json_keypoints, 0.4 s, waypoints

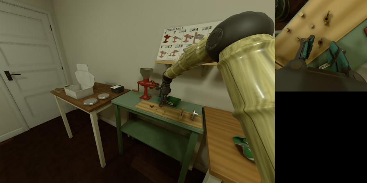R 879 -145 916, 3 12 -99, 99 10 4, 50. Camera 143 8 1285, 93 7 -36, 8 -100 0
{"arm": {"points": [876.2, -159.6, 1034.8, 844.6, -148.3, 914.4, 914.2, -141.3, 917.1]}}

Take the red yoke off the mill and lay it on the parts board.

{"arm": {"points": [894.9, -225.2, 1058.5, 877.4, -157.2, 955.1, 946.7, -162.8, 963.4]}}
